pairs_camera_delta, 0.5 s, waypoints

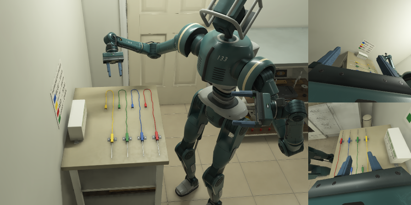R -212 -154 1629, 15 96 -22, -97 10 -23, 47. L 290 19 1072, -99 -4 12, 10 -85 52, 110. Base. Camera 1144, 3 -78 -63

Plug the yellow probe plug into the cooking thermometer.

R: position x=-66 y=+59 z=+90 rotation rx=+16.4 ry=+4.2 rz=+5.4 grip=-19 | L: position x=+0 y=+0 z=+0 | base forward=+0 left=+0 turn_left=+0.0
